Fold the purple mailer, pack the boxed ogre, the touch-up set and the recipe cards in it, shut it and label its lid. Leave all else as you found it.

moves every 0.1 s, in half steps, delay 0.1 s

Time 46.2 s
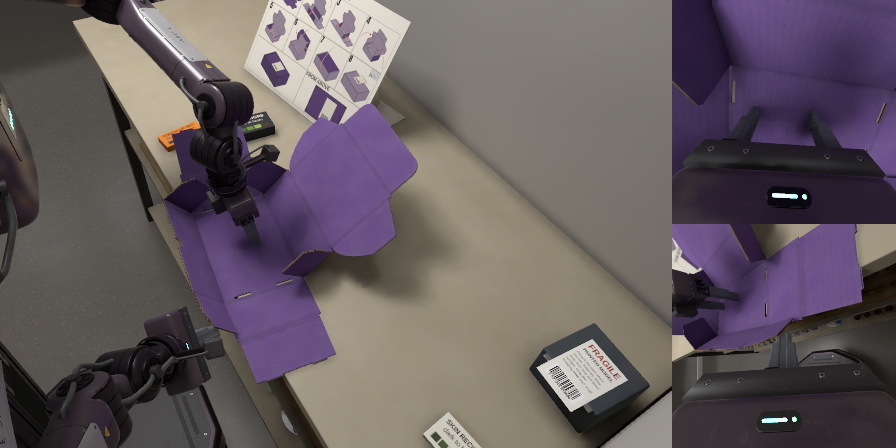C550 R466696359526571566539555426000e458602253 L469704418516598508546500411070e413612467

R544472550477484519500
R525476555477484519500 L494512500
R509480559475484520500
R493486556475484520500
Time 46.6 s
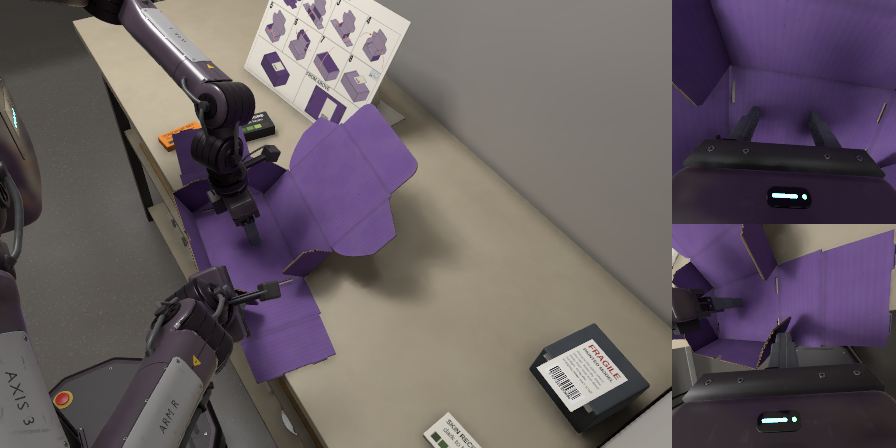C550 R472692371507584554541547422000e465609260 L469704418515598508546500411070e413612467

R480492550475484520500
R464498541475486520500
R451504535477488519500
R444514523483492513500
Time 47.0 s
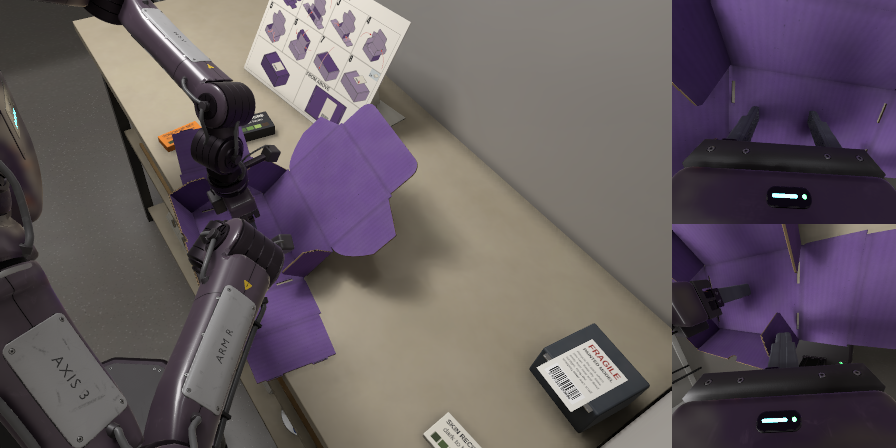C550 R465692380489592539543540419000e471624278 L469704418515599508546500411070e414612467

R445518512489496506500
R465512504
R485504501
R498500501501500502500
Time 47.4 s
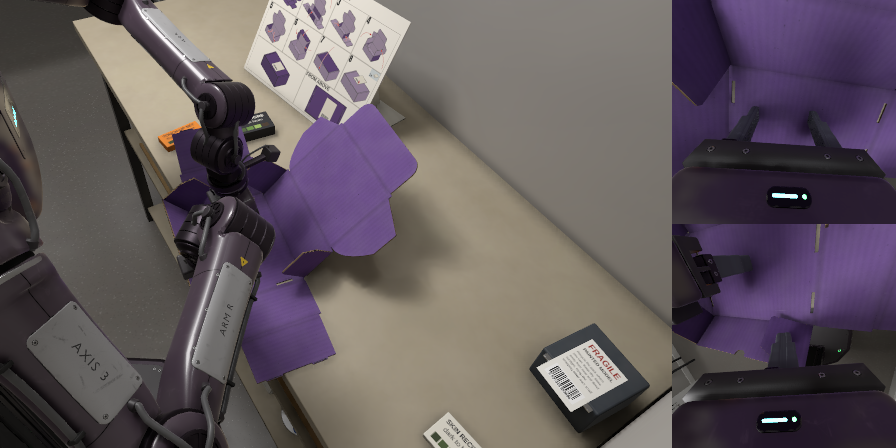C550 R458694382487593534543537418000e471628283 L469704418515598508546500411070e414612466

hold
R500500500
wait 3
R500502500
hold
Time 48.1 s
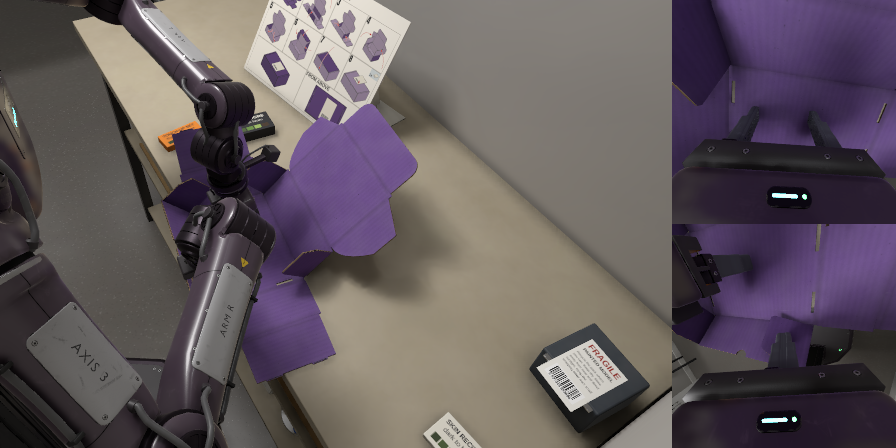C550 R458694382486593535543537418000e471628283 L469704418515598508546500411070e414612466

hold
hold
R527486498506508493500
R554476495514516486500
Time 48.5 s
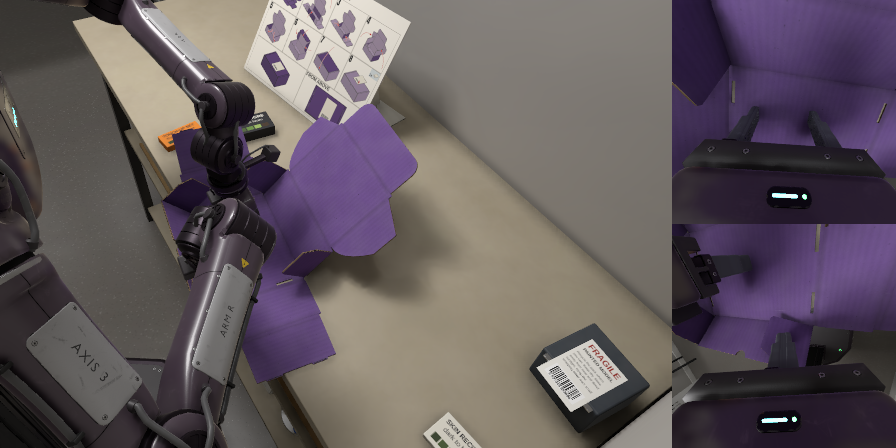C550 R461693382488592537542538417000e471627281 L469704418515598508546500411070e414612466

R552484474523518481500
R542496452528518477500e453432390
R533508445522518468500e445436405
R523520447513516461500e443458434
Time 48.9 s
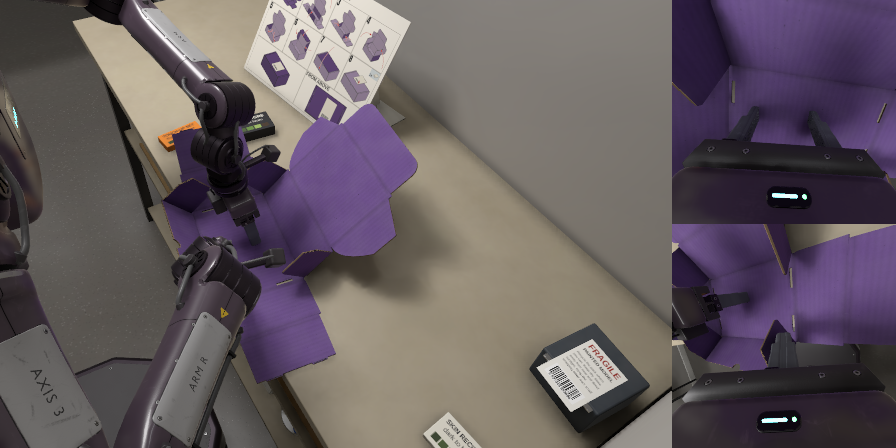C550 R471692373510585552538545419000e462615262 L469704418515598508546500411070e413612467

R504526454507514461500e439488457
R484522457504514464500e429510471
R473520457502516465500e415528483
R469528456501516463500e404542495
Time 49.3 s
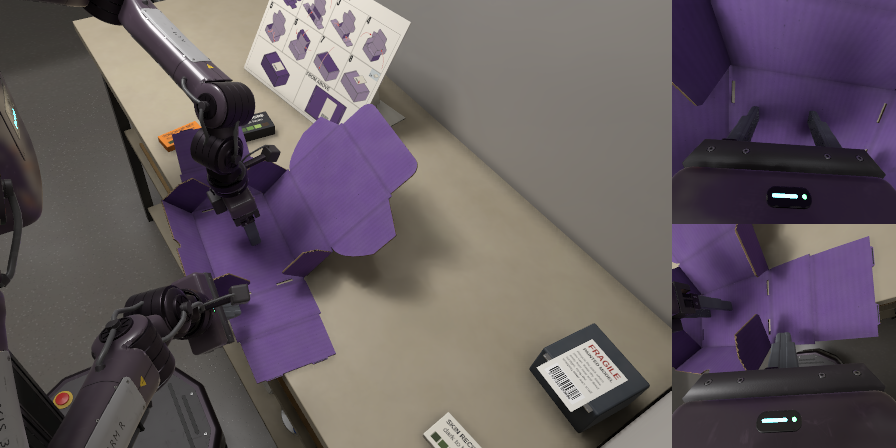C550 R469697363537577552540537416000e447615255 L469704418515598508546500411070e414612467

R468540459500514466500e410546506
R478560474499508479500
R496574495
R530556517
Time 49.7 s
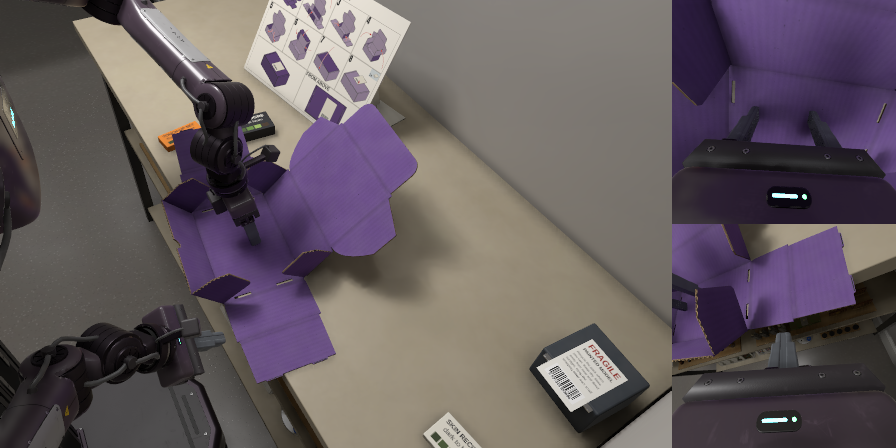C550 R465709358552570549541530414000e434624258 L469704418516598508546500411070e414612466

R550526524
R537492514503500503500
R513468500505498507500
R504454494506498511500
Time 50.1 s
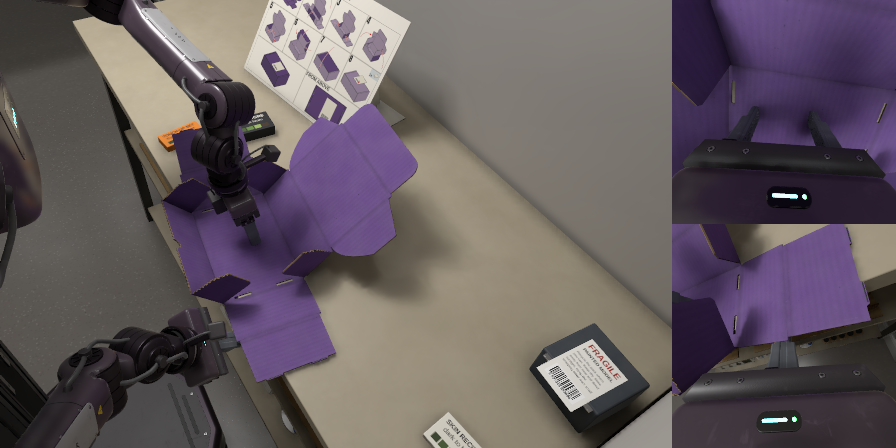C550 R473710361550570551540533415000e438624259 L470704418515598508546500411070e414612466

R507442502509498512500
R500430523509496514500
R491424544509496514500
R487438552509496514500
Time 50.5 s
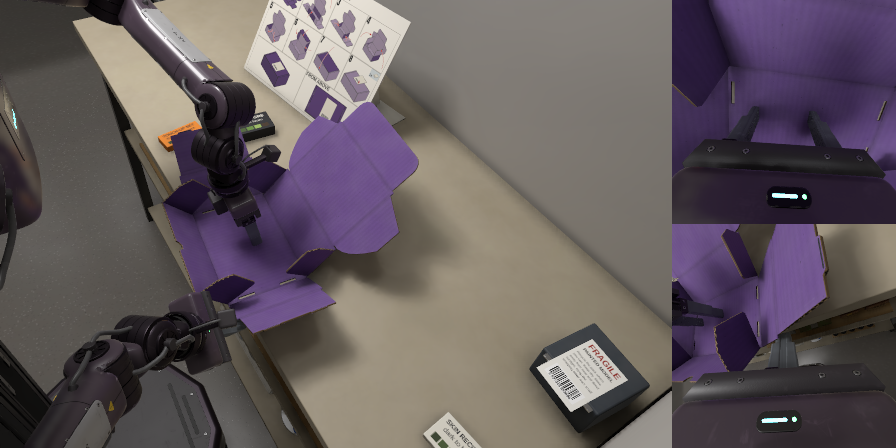C550 R472696365542571556539542418000e444616255 L470704418516598508547500412070e414612466

R485458551509496514500
R484474544508498510500
R484484532506498504500
R487496499502498499500
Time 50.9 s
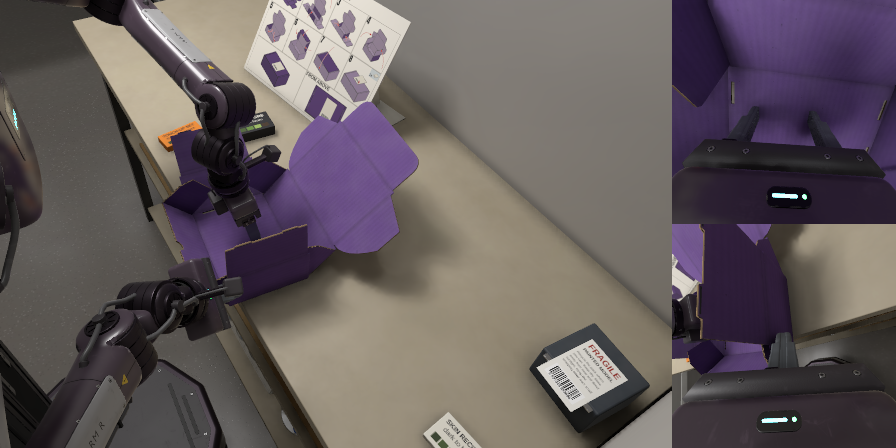C550 R470690373535571561537549421000e445619256 L470704418516598508547500412070e414612466

R484504468498500494500
R465508451495502493500
R453498454493496494500
R468474476485472493500
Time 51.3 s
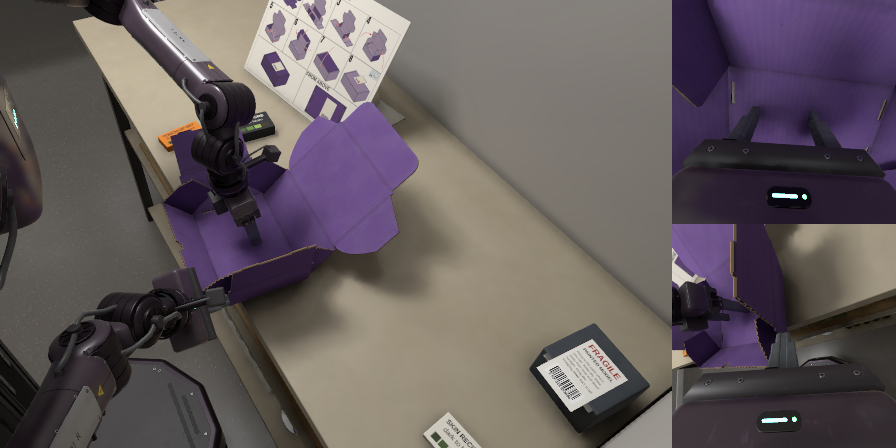C550 R463691365537572559540545420000e444613252 L470704418516598508547500412070e414612466

R489454500478448493500
R502450510476440494500
R503456509476442494540
R509466512476444494540
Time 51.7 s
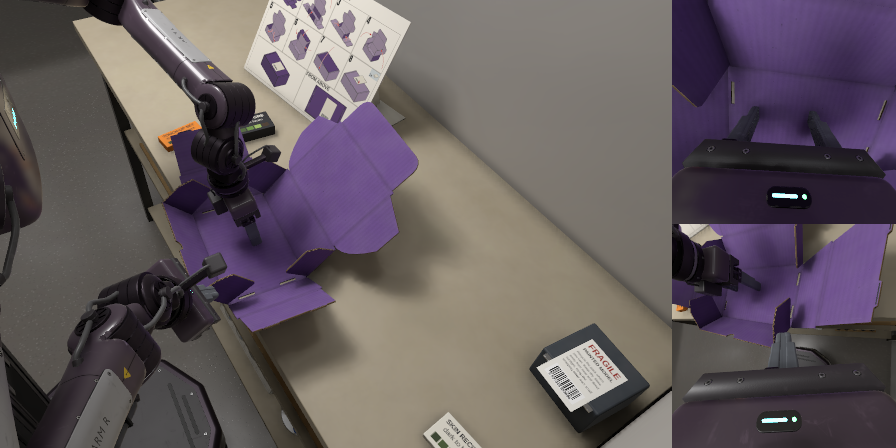C550 R463681366517580558572530437000e459599252 L470704418516598508547500412070e414612466

R516478515476446494540
R527488522478448493540
R536494527476446494540e543590576
R542498531474442495540
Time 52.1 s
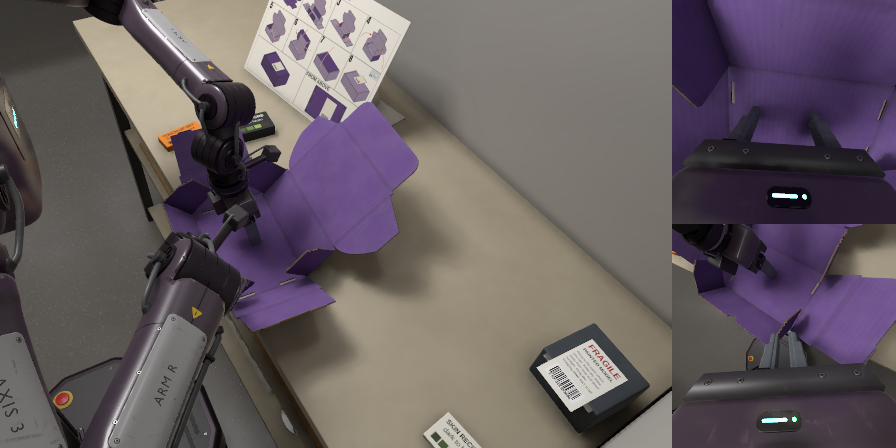C550 R468678370500588547593518467027e465612262 L470704418516598508547500412070e414612466

R546498536474438493540
R540498538474438495540e580534628
R534496534477446496540e588482610
R530496529479454495539e587444589
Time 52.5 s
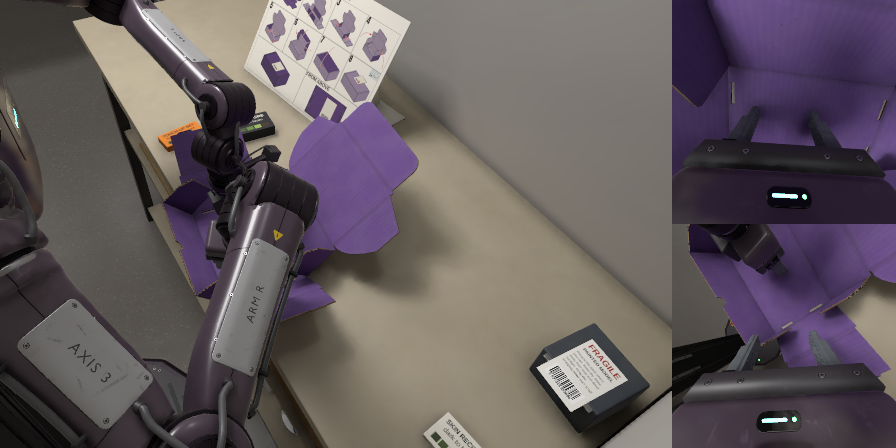C550 R477678377486595528599512508085e482618286 L470704418516598508547500412070e414612466

R531498527481454494500e578428588
R535498530478450493500e569420600
R536498529478450493500e556420605
R524498519487468494500e530450568
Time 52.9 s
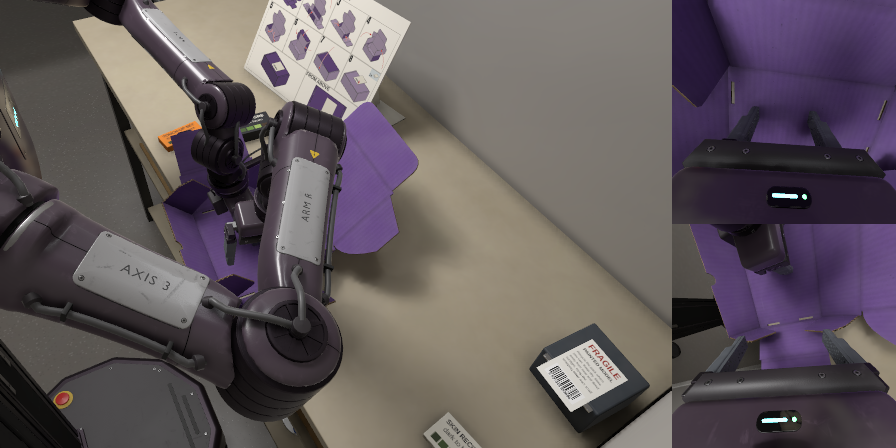C550 R485678383484598507590512541110e497602307 L470704418516598508547500412070e414612466

R508498505495488498500
hold
hold
hold
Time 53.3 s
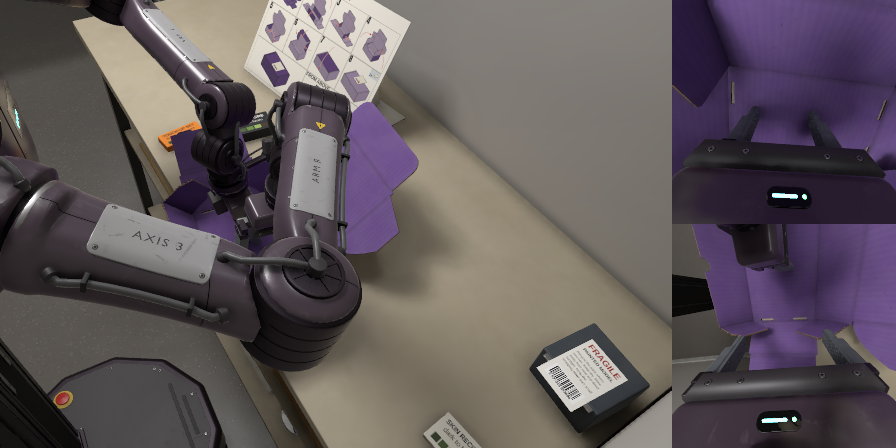C550 R486678384484599504588512546110e498600310 L470704418516598508547500412070e414612466

R499498503
hold
R497496503
hold
hold
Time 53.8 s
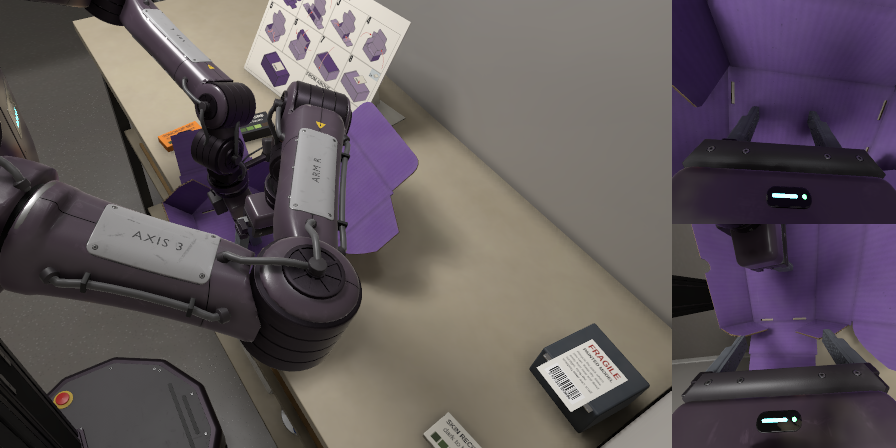C550 R486677384484599504588512546110e498599310 L470704418516598508547500412070e414612466

hold
R509520501e502494506
R515538501e503490507
R496528495e503488503
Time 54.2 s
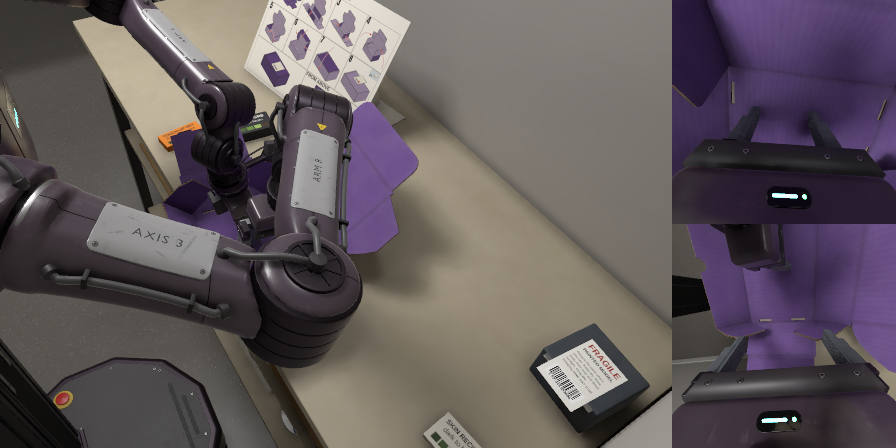C550 R488681384484599504588512546110e498598311 L470704418516598508547500412070e414612466

R472512487e504484492
R456510478e504484492
R456512478500498500486e503486490
R474514488504498492500e500496489
